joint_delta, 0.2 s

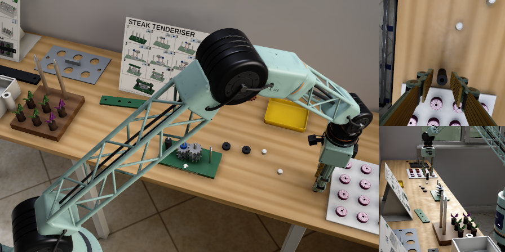R joints 53 44 87 0 48 37, 550 -693 62, 0 0 -100, 100 0 0, 44. Torso joints 19. Base. Camera -312 -502 1265, 61 19 -77, 31 -95 1

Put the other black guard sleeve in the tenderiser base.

R500500501500499500467 B500500500
